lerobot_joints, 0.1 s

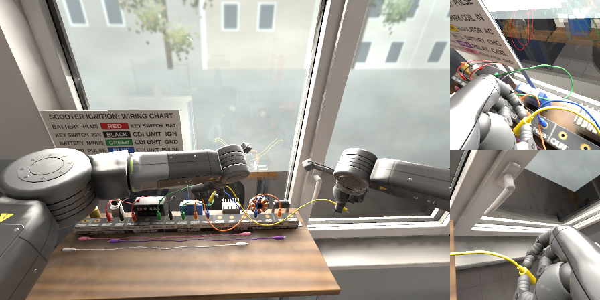R joints 116 57 -115 101 -117 82 -97, 532 -378 140, -5 -7 -100, 77 -63 0, 1, tips 17 34 106, 19 57 108, 7 44 64, -10 42 58, -22 41 53. L joints 107 8 -102 80 -112 95 -51, 575 19 156, 18 -13 -98, -59 -81 0, 2, tips 17 -34 106, 18 -57 108, 6 -45 63, -10 -43 56, -22 -41 51. Torso joints 275. Base. Camera 115 -5 547, 90 -3 -43, -3 -100 0
{"right_j1.pos": 116.1, "right_j2.pos": 57.0, "right_j3.pos": -114.5, "right_j4.pos": 100.6, "right_j5.pos": -116.5, "right_j6.pos": 82.0, "right_j7.pos": -96.9, "right_grip.pos": 1, "right_thumb_x.pos": 17.1, "right_thumb_y.pos": 34.5, "right_thumb_z.pos": 106.2, "right_index_x.pos": 18.9, "right_index_y.pos": 57.0, "right_index_z.pos": 107.7, "right_middle_x.pos": 6.8, "right_middle_y.pos": 44.3, "right_middle_z.pos": 64.2, "right_ring_x.pos": -10.4, "right_ring_y.pos": 42.0, "right_ring_z.pos": 57.7, "right_little_x.pos": -22.1, "right_little_y.pos": 41.2, "right_little_z.pos": 52.5, "left_j1.pos": 106.7, "left_j2.pos": 7.5, "left_j3.pos": -101.6, "left_j4.pos": 80.0, "left_j5.pos": -111.9, "left_j6.pos": 95.5, "left_j7.pos": -51.0, "left_grip.pos": 2, "left_thumb_x.pos": 17.3, "left_thumb_y.pos": -34.5, "left_thumb_z.pos": 105.9, "left_index_x.pos": 18.5, "left_index_y.pos": -56.6, "left_index_z.pos": 107.9, "left_middle_x.pos": 6.3, "left_middle_y.pos": -45.3, "left_middle_z.pos": 63.0, "left_ring_x.pos": -9.9, "left_ring_y.pos": -43.2, "left_ring_z.pos": 56.2, "left_little_x.pos": -22.2, "left_little_y.pos": -41.4, "left_little_z.pos": 51.2, "t1.pos": 274.6, "forward.pos": 0.0, "left.pos": 0.0, "turn_left.pos": 0.0}

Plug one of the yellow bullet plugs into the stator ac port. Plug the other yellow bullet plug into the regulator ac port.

{"right_j1.pos": 115.4, "right_j2.pos": 58.6, "right_j3.pos": -113.1, "right_j4.pos": 98.3, "right_j5.pos": -116.5, "right_j6.pos": 79.2, "right_j7.pos": -93.5, "right_grip.pos": 0, "right_thumb_x.pos": 18.2, "right_thumb_y.pos": 37.5, "right_thumb_z.pos": 105.0, "right_index_x.pos": 19.4, "right_index_y.pos": 53.8, "right_index_z.pos": 105.9, "right_middle_x.pos": 6.8, "right_middle_y.pos": 44.3, "right_middle_z.pos": 64.3, "right_ring_x.pos": -10.4, "right_ring_y.pos": 42.1, "right_ring_z.pos": 57.7, "right_little_x.pos": -21.0, "right_little_y.pos": 40.4, "right_little_z.pos": 52.3, "left_j1.pos": 105.6, "left_j2.pos": 4.2, "left_j3.pos": -101.6, "left_j4.pos": 77.8, "left_j5.pos": -115.9, "left_j6.pos": 94.6, "left_j7.pos": -40.3, "left_grip.pos": 0, "left_thumb_x.pos": 17.3, "left_thumb_y.pos": -36.5, "left_thumb_z.pos": 104.9, "left_index_x.pos": 19.6, "left_index_y.pos": -53.6, "left_index_z.pos": 105.9, "left_middle_x.pos": 6.3, "left_middle_y.pos": -44.3, "left_middle_z.pos": 64.0, "left_ring_x.pos": -9.9, "left_ring_y.pos": -42.2, "left_ring_z.pos": 57.2, "left_little_x.pos": -21.2, "left_little_y.pos": -41.4, "left_little_z.pos": 52.2, "t1.pos": 274.6, "forward.pos": 0.0, "left.pos": 0.0, "turn_left.pos": 0.0}
